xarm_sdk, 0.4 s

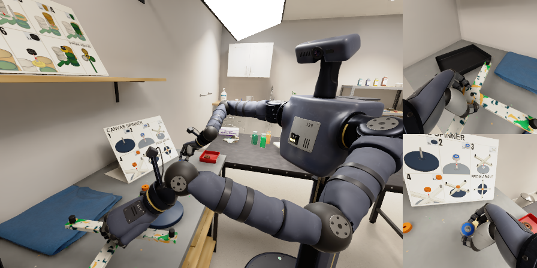R 520 -359 90, 45 11 -89, 23 -97 -1, 21, tips 14 22 124, 15 70 125, 6 45 62, -10 43 56, -22 42 51. L 769 141 152, 20 -48 -85, -92 -39 1, 23, tips 15 -20 124, 15 -71 125, 6 -45 62, -10 -42 56, -22 -41 51. Camera 694 555 512, -28 -92 -28, -96 28 2
right.set_servo_cartesian([520.4, -359.3, 90.1, -179.7, -27.7, 12.9])
right.set_gripper_position(183)
right.move_thumb(14.3, 22.1, 124.2)
right.move_index(15.4, 70.3, 125.3)
right.move_middle(6.4, 45.3, 62.4)
right.move_ring(-10.2, 42.9, 55.8)
right.move_little(-22.0, 42.1, 50.8)
left.set_servo_cartesian([769.1, 141.2, 151.6, 179.6, -31.4, -66.7])
left.set_gripper_position(204)
left.move_thumb(15.3, -19.7, 124.4)
left.move_index(15.4, -70.9, 125.4)
left.move_middle(6.1, -44.7, 62.3)
left.move_ring(-10.3, -42.5, 56.0)
left.move_little(-21.8, -41.4, 51.1)

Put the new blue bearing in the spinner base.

right.set_servo_cartesian([561.1, -275.2, 112.7, -179.7, -27.6, 22.6])
right.set_gripper_position(49)
right.move_thumb(16.3, 41.5, 119.2)
right.move_index(17.6, 51.4, 120.3)
right.move_middle(6.5, 44.5, 63.1)
right.move_ring(-10.3, 43.3, 55.8)
right.move_little(-21.5, 41.7, 51.2)
left.set_servo_cartesian([768.8, 141.3, 152.5, 179.6, -31.5, -66.7])
left.set_gripper_position(68)
left.move_thumb(17.9, -44.7, 118.4)
left.move_index(18.6, -45.4, 117.3)
left.move_middle(6.2, -44.7, 62.2)
left.move_ring(-10.5, -42.8, 55.8)
left.move_little(-21.2, -40.7, 51.4)
